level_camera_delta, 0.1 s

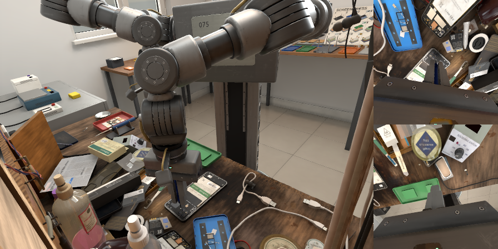R -108 333 635, 0 100 0, -68 0 73, 0. L -61 381 371, 0 100 0, -96 0 29, 8. Base. Camera 425, -5 47 88, 99 11 0

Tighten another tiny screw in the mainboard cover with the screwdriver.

R500500500 L500500500500441500492 B500500500
